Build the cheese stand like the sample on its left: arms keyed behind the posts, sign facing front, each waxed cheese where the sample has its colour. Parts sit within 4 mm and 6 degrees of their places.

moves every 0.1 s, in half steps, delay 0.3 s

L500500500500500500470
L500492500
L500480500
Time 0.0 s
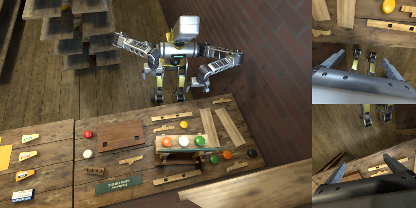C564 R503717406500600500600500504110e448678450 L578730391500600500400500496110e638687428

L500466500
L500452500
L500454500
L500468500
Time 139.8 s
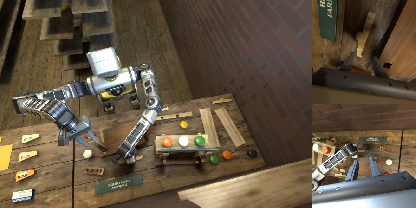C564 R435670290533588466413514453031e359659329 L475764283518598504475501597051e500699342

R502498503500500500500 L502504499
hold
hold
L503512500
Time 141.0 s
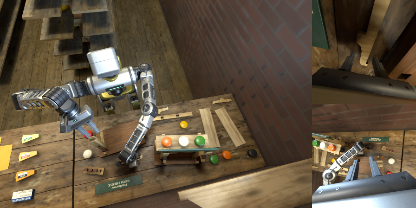C564 R438666295534587466414515452031e361657330 L479779282524597505478500598051e498707341

hold
L500500500500500500460
L500500500500500500460
L500500500500500500465
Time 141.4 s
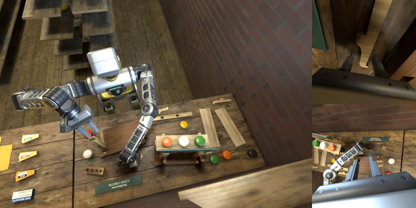C564 R438666295534587466413515452031e361657330 L479779282524597505478500598051e498708341

hold
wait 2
L500484500
L498466501500496503500
L495440509496482511500e526452507
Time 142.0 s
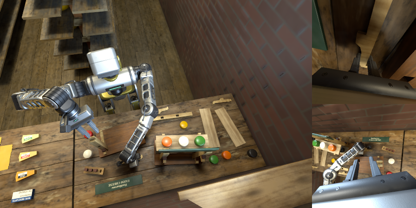C564 R438666295534587466413515452031e361657330 L479779282524597505478500598021e498708341

L486424521492464522500
L479420542492446532500
L471430561495434539500
L466442570498428542500e595458547
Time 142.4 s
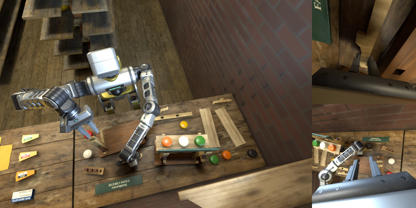C564 R437666295534587466414515452031e361657330 L477766285513599504460501592021e504699343

L460450572505426545500
L455458573510428545500
L454462571517430548500
L451464571521436550500e570504554
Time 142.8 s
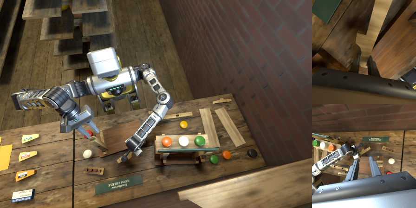C564 R438666295534587466414515452031e361657330 L471755298484599503425486565021e524690352

L449466571524442550500e566510555
L446468570525450552500e557518550
L443470567523460553500e551528546
L438470564516474553500e542538538
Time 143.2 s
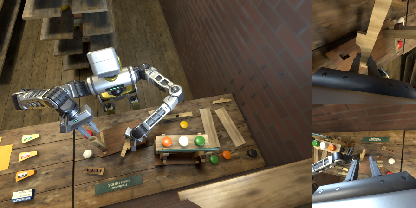C564 R438666295534587466414515452031e361657330 L461747313451587500415452522021e539690363

L434468562509486554500
L432468559502494554500
L425468554498496552500
L419468546497498551500
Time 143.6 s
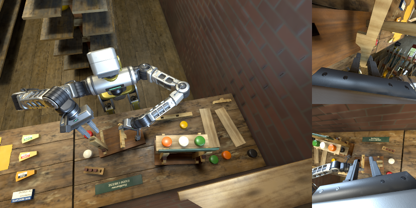C564 R438666295534587466414515452031e361657330 L446740328419558496442419497021e549698371

L412468536497498551500
L408470521495498549500
L408472506495498545500
L417476488496498536500
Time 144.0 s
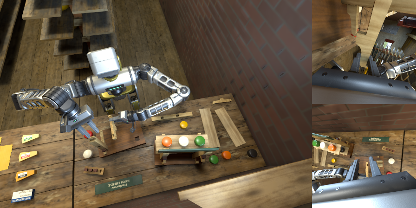C564 R438666295534587466413515452031e361657330 L431734337404529494471404497021e549713370

L434482478498498527500
L457490475498500514500
L478496479
L491500489
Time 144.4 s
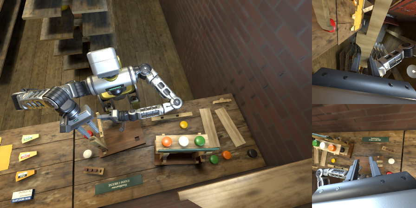C564 R438666295534587466413515452031e361657330 L414729336400502493498400499021e537732362

hold
hold
hold
L502500499
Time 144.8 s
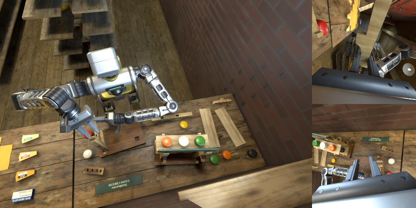C564 R438666295534587466414515452031e361657330 L411728333400500493500400500021e534734360

hold
L502502496
L504502492
L504500489e500500500
L504500489e500498500
L503500490e500502500
